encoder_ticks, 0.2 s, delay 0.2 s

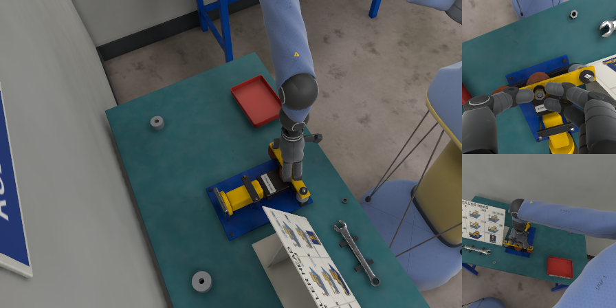R joints 107 37 -116 124 -70 3 103, 620 -155 117, 0 0 -100, 32 95 0, 17, tips 0 -20 158, 15 19 161, -15 19 160. Torso joints 750. Base. Camera 909 352 1182, -11 -50 -86, -93 35 -8
3270,2468,734,3455,1251,2083,3218,17,0,-20,158,15,19,161,-15,19,160,750,0,0,2048

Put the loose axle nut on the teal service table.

3254,2472,754,3454,1234,2079,3549,7,0,-16,158,15,14,160,-15,15,160,751,0,0,2048
